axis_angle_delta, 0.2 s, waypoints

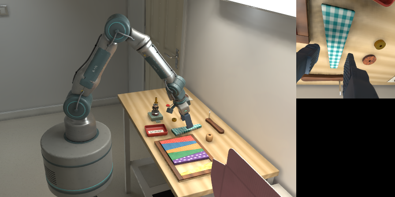R 481 -297 64, 42 3 -91, 41 88 22, 50. Base. Camera -595 -1108 844, 63 64 -45, 72 -70 1

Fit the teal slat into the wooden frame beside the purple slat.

position: 0.1 0.0 -0.2; rotation: 0.62 -0.53 0.57 0.3
base: 0.0 0.0 0.0
